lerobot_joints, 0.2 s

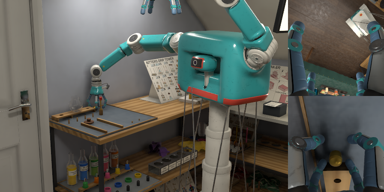R joints 39 85 -79 62 -67 54 97, 343 -692 889, 0 1 -100, 48 88 1, 58, tips 0 -36 123, 35 0 124, 0 35 123, -35 0 123. L joints 138 34 -139 27 -23 115 -79, 504 241 1466, 0 0 -100, 0 -100 0, 126, tips 0 73 123, 73 0 123, 0 -73 123, -73 0 123. Torso joints 561. Base. Camera 1233 1346 1493, -50 -83 -24, -86 51 0
{"right_j1.pos": 39.3, "right_j2.pos": 85.4, "right_j3.pos": -78.5, "right_j4.pos": 62.1, "right_j5.pos": -67.2, "right_j6.pos": 54.1, "right_j7.pos": 96.9, "right_grip.pos": 46, "right_thumb_x.pos": 0.0, "right_thumb_y.pos": -35.5, "right_thumb_z.pos": 123.0, "right_index_x.pos": 35.2, "right_index_y.pos": 0.0, "right_index_z.pos": 123.5, "right_middle_x.pos": 0.0, "right_middle_y.pos": 35.5, "right_middle_z.pos": 123.2, "right_ring_x.pos": -35.4, "right_ring_y.pos": 0.0, "right_ring_z.pos": 122.9, "left_j1.pos": 137.8, "left_j2.pos": 33.7, "left_j3.pos": -139.2, "left_j4.pos": 27.3, "left_j5.pos": -23.2, "left_j6.pos": 115.3, "left_j7.pos": -79.0, "left_grip.pos": 100, "left_thumb_x.pos": 0.0, "left_thumb_y.pos": 72.7, "left_thumb_z.pos": 123.1, "left_index_x.pos": 72.8, "left_index_y.pos": 0.0, "left_index_z.pos": 123.1, "left_middle_x.pos": 0.0, "left_middle_y.pos": -72.7, "left_middle_z.pos": 123.1, "left_ring_x.pos": -72.8, "left_ring_y.pos": 0.0, "left_ring_z.pos": 123.1, "t1.pos": 560.6, "forward.pos": 0.0, "left.pos": 0.0, "turn_left.pos": 0.0}

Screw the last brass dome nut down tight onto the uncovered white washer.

{"right_j1.pos": 39.0, "right_j2.pos": 84.5, "right_j3.pos": -78.5, "right_j4.pos": 61.0, "right_j5.pos": -67.1, "right_j6.pos": 53.8, "right_j7.pos": 96.5, "right_grip.pos": 46, "right_thumb_x.pos": 0.0, "right_thumb_y.pos": -35.8, "right_thumb_z.pos": 123.0, "right_index_x.pos": 35.3, "right_index_y.pos": 0.0, "right_index_z.pos": 123.5, "right_middle_x.pos": 0.0, "right_middle_y.pos": 35.5, "right_middle_z.pos": 123.1, "right_ring_x.pos": -35.5, "right_ring_y.pos": 0.0, "right_ring_z.pos": 122.9, "left_j1.pos": 137.8, "left_j2.pos": 33.6, "left_j3.pos": -139.2, "left_j4.pos": 27.2, "left_j5.pos": -23.2, "left_j6.pos": 115.3, "left_j7.pos": -79.0, "left_grip.pos": 100, "left_thumb_x.pos": 0.0, "left_thumb_y.pos": 72.7, "left_thumb_z.pos": 123.1, "left_index_x.pos": 72.8, "left_index_y.pos": 0.0, "left_index_z.pos": 123.1, "left_middle_x.pos": 0.0, "left_middle_y.pos": -72.8, "left_middle_z.pos": 123.1, "left_ring_x.pos": -72.8, "left_ring_y.pos": 0.0, "left_ring_z.pos": 123.1, "t1.pos": 560.6, "forward.pos": 0.0, "left.pos": 0.0, "turn_left.pos": 0.0}
